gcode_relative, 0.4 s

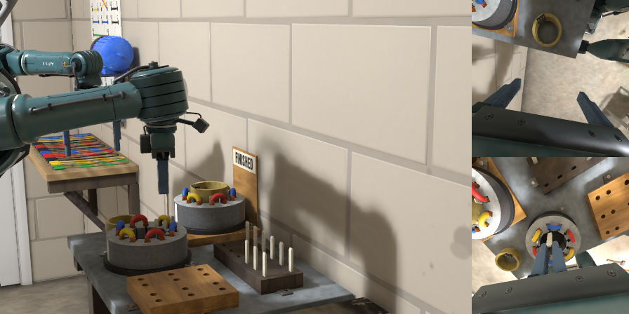R 427 -50 1010, -1 0 -100, -25 -97 0, 9. L 348 269 1047, 2 1 -100, -100 0 -2, 110. Base. Camera -1 -1438 1367, 39 90 -20, 92 -40 -2

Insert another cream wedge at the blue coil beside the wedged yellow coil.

T1 G91 G1 X0.7 Y0.3 Z-13.7 A0.3 B-0.6 C0.0 S0.0
